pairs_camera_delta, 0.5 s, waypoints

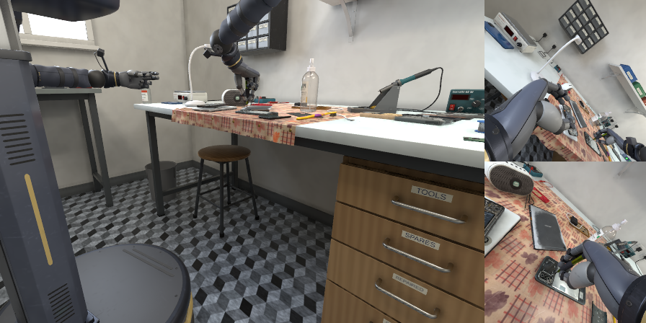R 17 -240 927, 11 91 40, 69 -35 63, 1, tips 14 40 123, 25 58 125, 6 53 125, -10 43 56, -22 42 51. L -383 -367 1048, 97 7 -23, -24 28 -93, 35, tips 15 -22 124, 24 -72 125, 6 -72 125, -10 -40 66, -22 -39 59. Base. Camera 856, 0 -96 -29

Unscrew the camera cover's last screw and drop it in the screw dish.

R: position x=+1 y=+8 z=+1 rotation rx=-0.7 ry=-12.0 rz=-3.3 grip=-1 thumb thumb_x=+4 thumb_y=+14 thumb_z=-5 index index_x=-3 index_y=-11 index_z=-4 middle middle_x=-1 middle_y=-3 middle_z=-2 ring ring_x=+0 ring_y=-1 ring_z=+0 little little_x=+0 little_y=+0 little_z=+0 | L: position x=+1 y=+0 z=+1 rotation rx=+0.0 ry=+0.0 rz=+0.1 grip=-1 thumb thumb_x=+0 thumb_y=+0 thumb_z=+0 index index_x=+0 index_y=+0 index_z=+0 middle middle_x=+0 middle_y=+0 middle_z=+0 ring ring_x=+0 ring_y=+0 ring_z=+0 little little_x=+0 little_y=+0 little_z=-1 | base forward=+0 left=+0 turn_left=+0.0
